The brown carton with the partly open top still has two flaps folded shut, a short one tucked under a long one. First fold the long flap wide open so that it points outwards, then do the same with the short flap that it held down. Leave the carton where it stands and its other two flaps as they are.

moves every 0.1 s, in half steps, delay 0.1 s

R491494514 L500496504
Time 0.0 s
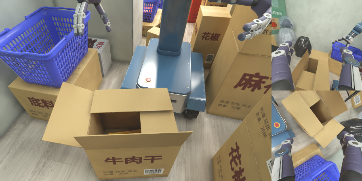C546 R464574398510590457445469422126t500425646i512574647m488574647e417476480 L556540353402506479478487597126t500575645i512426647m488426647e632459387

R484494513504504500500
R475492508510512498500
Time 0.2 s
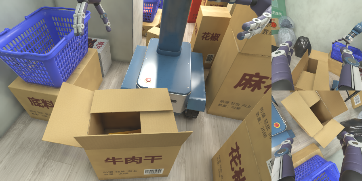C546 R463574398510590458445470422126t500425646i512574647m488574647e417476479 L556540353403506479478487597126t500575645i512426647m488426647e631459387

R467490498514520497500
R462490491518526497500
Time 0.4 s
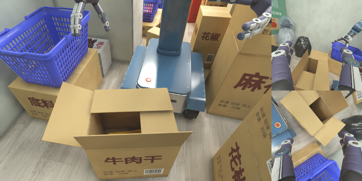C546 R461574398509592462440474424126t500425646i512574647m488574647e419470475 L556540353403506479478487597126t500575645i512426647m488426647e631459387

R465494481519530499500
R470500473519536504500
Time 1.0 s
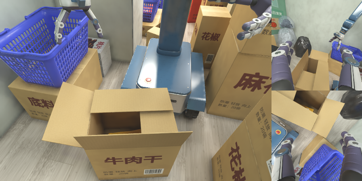C546 R452575385493598480414484452126t500425646i512574647m488574647e445445440 L556540353403506479478487597126t500575645i512426647m488426647e631459387

R520536436502548516500
R532540432496548517500
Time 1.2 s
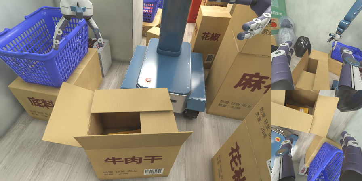C546 R454580375482597485406478473126t500425646i512574647m488574647e468447420 L556540353403506479478487597126t500575645i512426647m488426647e631459387

R544542430491546514500
R551544427488546513500 L503498503
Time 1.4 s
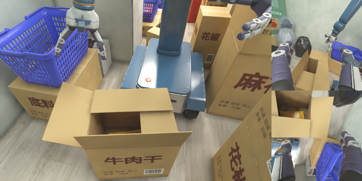C546 R457583369476596486405474486126t500425646i512574647m488574647e475450415 L556540353403506479478487597126t500575645i512426647m488426647e631459387

R555542427487544511500
R560540428486542508500
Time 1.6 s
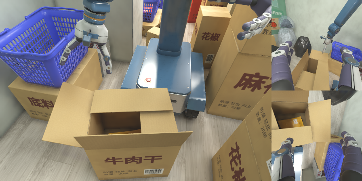C546 R463588360469594487405469504126t500425646i512574647m488574647e487457408 L556540353403506479478487597126t500575645i512426647m488426647e631459387

R558534435485538506500
R555530442486536503500
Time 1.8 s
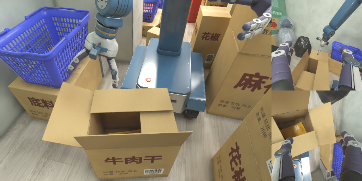C546 R469592352464593488408467520126t500425646i512574647m488574647e496465404 L556540353403506479478487597126t500575645i512426647m488426647e632459387

R548524452490530502500
R539516463491524499500
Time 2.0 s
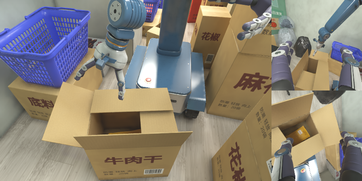C546 R475596345462592489412467533126t500425646i512574647m488574647e501473402 L556540353403506479478487597126t500575645i512426647m488426647e632459387

R526508479493514498500
R510502494
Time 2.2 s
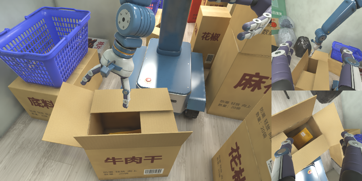C546 R479598342461591490415468541126t500425646i512574647m488574647e503478401 L556540353403506479478487597126t500575645i512426647m488426647e632459387

R501498504500500500500
R500496504500500500500
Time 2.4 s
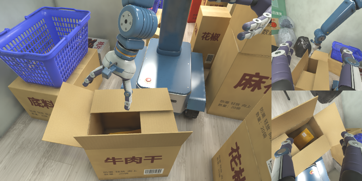C546 R480598341461591490415468542126t500425646i512574647m488574647e504480401 L556540353403506479478487597126t500575645i512426647m488426647e632459387

hold
R500502504 L503502503
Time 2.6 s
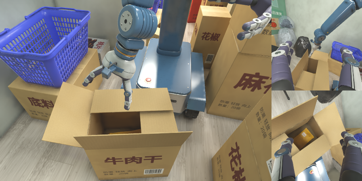C546 R480598341461592490415468542126t500425646i512574647m488574647e504480401 L556540353403506479478487597126t500575645i512426647m488426647e631459387

R500512504e487550494 L503514503e473528485
R501526504e490566495 L503528501e473542487
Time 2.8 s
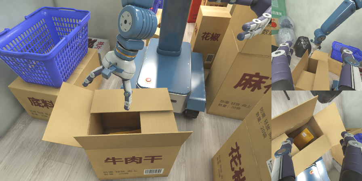C546 R479599341461592490415468542126t500425646i512574647m488574647e504480401 L556541353403506479478487597126t500575645i512426647m488426647e631459387

R501538504e490576495 L503540501e473554487
R501546504e487584494 L503548501e472560483
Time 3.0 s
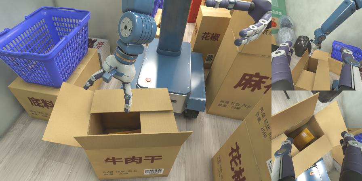C546 R480603341461592490415468542126t500425646i512574647m488574647e504483401 L556545353403506479478487597126t500575645i512426647m488426647e631462387

R500550504e487588494 L503550503e469564482
R503492503 L503498501
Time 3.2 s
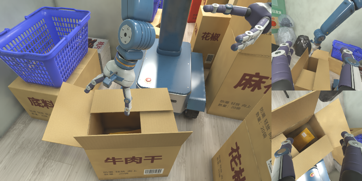C546 R479606341461592490415468542126t500425646i512574647m488574647e503487401 L556546353403506479478487597126t500575645i512426647m488426647e632465387

L500504500500500500500
L503500501
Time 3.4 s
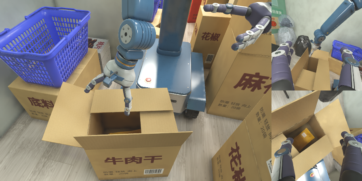C546 R479605341461592490415468542126t500425646i512574647m488574647e503487401 L555547353403506479478487597126t500575645i512426647m488426647e631465387

L503498503
hold
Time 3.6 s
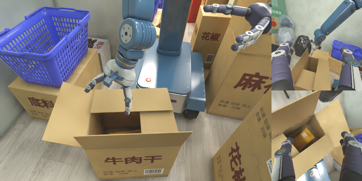C546 R480605341461592490415468542126t500425646i512574647m488574647e504487401 L556547353402506479478487597126t500575645i512426647m488426647e630465387

L498500505501500497500
L478506511503498490500
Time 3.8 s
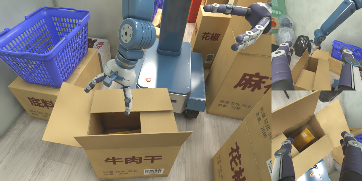C546 R480605341461592490415468542126t500425646i512574647m488574647e504487401 L555547353402506479478487597126t500575645i512426647m488426647e631465387

L460510518504496483500
L454512520504496477500
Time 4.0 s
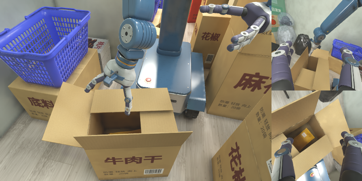C546 R480605341461591490415468542126t500425646i512574647m488574647e504487401 L551549355403513478476487596126t500575645i512426647m488426647e624462386

L464510518504496473500
R502496506 L476506516505498468500
